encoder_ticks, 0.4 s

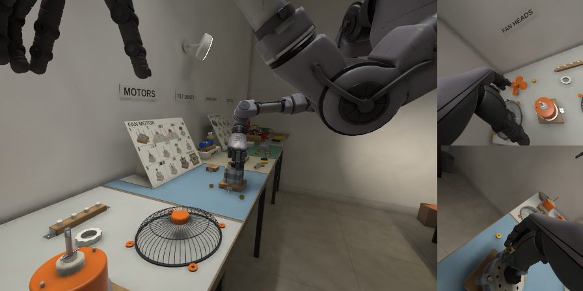R joints -13 53 99 88 -74 -81, 330 -432 106, 0 -1 -100, 17 98 -1, 11, tips 15 35 123, 22 60 124, 5 63 125, -12 41 58, -27 39 54. L joints 40 -20 98 -20 -101 -3, 602 157 394, 0 0 -100, -100 0 0, 96, tips 15 12 123, 26 -105 124, 5 -106 125, -16 -106 122, -40 -102 103. Torso joints 605. Base. Camera 468 399 360, -5 -98 -20, -100 4 5
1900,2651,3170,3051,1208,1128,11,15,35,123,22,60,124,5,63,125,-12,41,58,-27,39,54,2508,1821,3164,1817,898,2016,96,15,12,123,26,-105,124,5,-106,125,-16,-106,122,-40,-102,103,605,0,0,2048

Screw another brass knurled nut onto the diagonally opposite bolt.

1663,2729,3322,2807,1663,1750,0,16,37,123,22,59,124,5,62,125,-11,41,57,-28,38,53,2508,1820,3163,1816,899,2017,96,15,12,123,26,-105,124,5,-106,125,-16,-106,122,-40,-102,103,605,0,0,2048
